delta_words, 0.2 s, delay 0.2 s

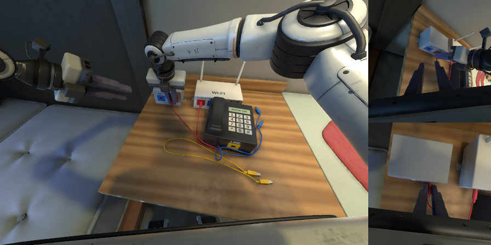R -53 375 447, 5 95 31, 99 0 -16, 11. L -207 271 365, 59 64 50, 70 -71 8, 29. Base. Head -4 50. Camera 424, 0 76 65, 100 0 0

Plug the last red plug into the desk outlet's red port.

R right 3 up 1 away 16 tipaway 2 close 11 L down 1 away 1 tipaway 0 B500500500
